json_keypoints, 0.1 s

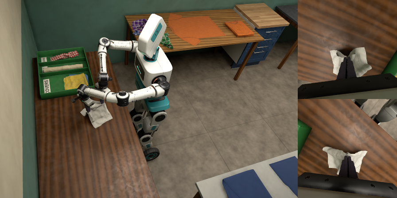R 446 17 125, 9 5 -100, -46 89 0, 2. L 566 79 128, -10 -5 -99, 46 -89 0, 3. Base. Camera 687 1254 1606, -31 -59 -74, -93 34 12
{"right": {"points": [435.6, 11.9, 244.6, 451.1, 7.6, 125.2, 441.0, 27.1, 125.2]}, "left": {"points": [577.9, 85.2, 247.4, 571.4, 68.8, 128.2, 561.0, 88.7, 128.1]}, "base": [0.0, 0.0, 0.000]}

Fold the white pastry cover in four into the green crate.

{"right": {"points": [438.2, 7.0, 277.3, 453.7, 4.1, 157.9, 444.1, 21.7, 157.9]}, "left": {"points": [579.0, 83.5, 279.4, 572.1, 68.0, 160.2, 562.6, 85.5, 160.1]}, "base": [0.0, -0.1, 0.000]}
